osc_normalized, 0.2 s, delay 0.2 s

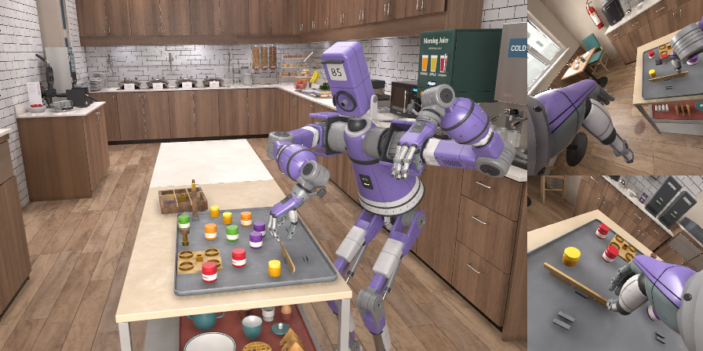R 591 96 65, 0 0 -100, 85 -52 0, 15, tips 15 31 124, 24 62 125, 7 61 125, -10 40 66. L 389 392 301, 0 0 -100, -100 0 0, 96, tips 15 12 123, 21 -106 124, 4 -106 125, -13 -107 122. Base. Camera 1498 1055 632, -63 -73 -27, -75 66 -2

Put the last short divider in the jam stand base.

[-0.001, 0.000, -0.039, 0.000, 0.000, 0.000, 0.68, 0.000, 0.000, 0.000, 0.000, 0.000, 0.000, 0.000, 0.000, 0.000, 0.000, 0.000, 0.000, 0.000, 0.000, 0.000, 0.000, 0.000, 0.000, -1.00, 0.000, 0.000, 0.000, 0.000, 0.000, 0.000, 0.000, 0.000, 0.000, 0.000, 0.000, 0.000, 0.000, 0.000, 0.000]
